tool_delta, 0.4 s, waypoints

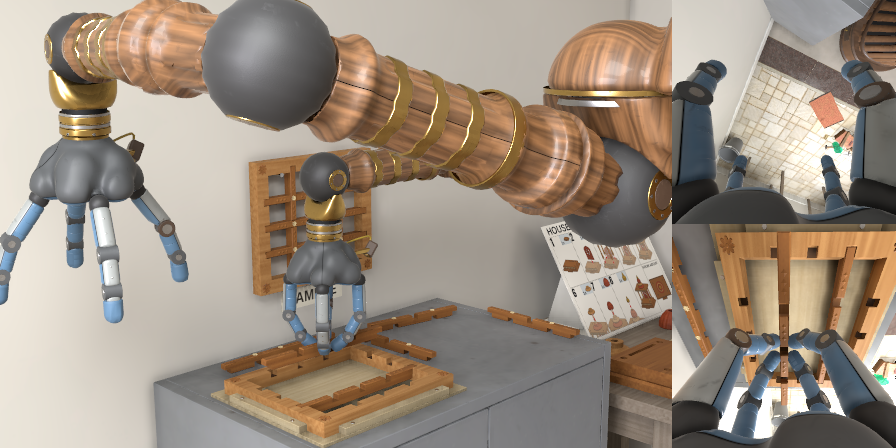R -29 516 1539, -2 100 2, -4 2 -100, 20, tips 0 -20 178, 20 0 178, 1 19 178, -19 -1 178. L -305 296 1132, -4 100 6, 90 1 44, 195, tips 0 110 179, 110 0 179, 0 -110 179, -110 0 179. Base. Camera 600, 0 20 98, 100 2 0

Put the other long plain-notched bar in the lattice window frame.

R491491523499501500485t500503498i496496498m496495497r504503498 L499502499500500500500 B500500500
